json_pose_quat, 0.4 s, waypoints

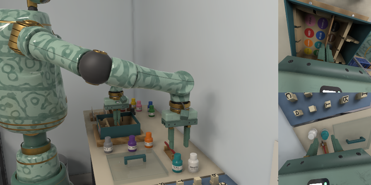R 517 -415 907, -1 -1 -100, -100 0 1, 42. L 371 -22 863, 0 0 -100, -100 0 0, 2. Base. Camera 181 -1192 1299, 24 94 -24, 97 -25 -2
{"right": {"position": [0.517, -0.415, 0.907], "rotation": [0.004, 0.706, -0.708, -0.001], "gripper": 0.042}, "left": {"position": [0.371, -0.022, 0.863], "rotation": [0.001, 0.707, -0.708, -0.001], "gripper": 0.002}, "base": [0.000, 0.000, 0.000]}

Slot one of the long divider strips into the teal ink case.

{"right": {"position": [0.516, -0.415, 0.907]}, "left": {"position": [0.370, -0.022, 0.853], "gripper": 0.000}}
